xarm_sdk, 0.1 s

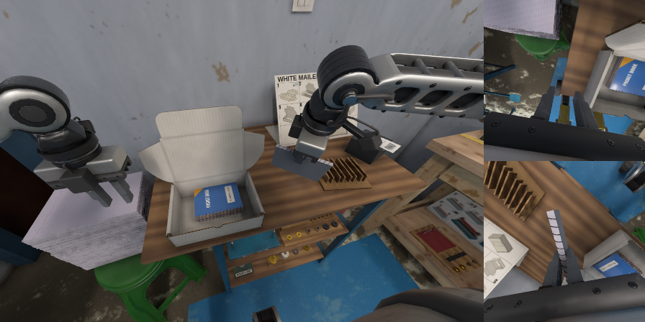R 380 -241 1027, 31 -12 -94, -72 63 -31, 10. L 391 188 993, 0 0 -100, -2 -100 0, 33. Base. Head -15 42. Camera 121 -22 1288, 72 -19 -67, -26 -97 0
right.set_servo_cartesian([379.7, -241.4, 1027.4, -161.9, 6.2, -129.1])
right.set_gripper_position(73)
left.set_servo_cartesian([390.6, 188.0, 992.6, -179.9, 0.2, -1.1])
left.set_gripper_position(253)
base.move(0.0, 0.0, 0.0)
head.move(-14.9, 42.0)

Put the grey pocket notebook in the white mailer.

right.set_servo_cartesian([381.0, -188.4, 1025.3, -159.2, 5.5, -119.4])
right.set_gripper_position(0)
left.set_servo_cartesian([391.0, 188.1, 992.5, -179.9, 0.2, -1.1])
base.move(-0.1, 0.0, 0.0)
